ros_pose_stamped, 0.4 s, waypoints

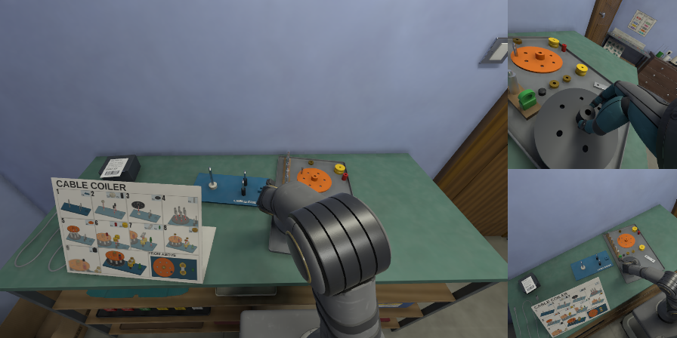R 446 3 78, 34 1 -94, 2 -100 0, 14, tips 12 19 105, 12 55 105, 6 38 55. Base. Camera 23 158 675, 74 -1 -67, -2 -100 0
pose: {position: {x: 0.4461, y: 0.0029, z: 0.0775}, orientation: {x: -0.985, y: -0.009, z: -0.172, w: 0.003}}
gripper: {position: 0.0143}
thumb: {thumb_x: 0.0122, thumb_y: 0.0194, thumb_z: 0.1046}
index: {index_x: 0.0124, index_y: 0.0552, index_z: 0.1055}
middle: {middle_x: 0.0057, middle_y: 0.0375, middle_z: 0.0554}
base: {forward: 0.0000, left: 0.0000, turn_left: 0.000}

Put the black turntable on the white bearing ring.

pose: {position: {x: 0.4812, y: 0.0833, z: 0.1274}, orientation: {x: -0.968, y: -0.181, z: -0.168, w: 0.032}}
gripper: {position: 0.0000}
thumb: {thumb_x: 0.0142, thumb_y: 0.0309, thumb_z: 0.1016}
index: {index_x: 0.0139, index_y: 0.0449, index_z: 0.1027}
middle: {middle_x: 0.0057, middle_y: 0.0375, middle_z: 0.0534}
base: {forward: -0.0004, left: -0.0003, turn_left: -0.001}
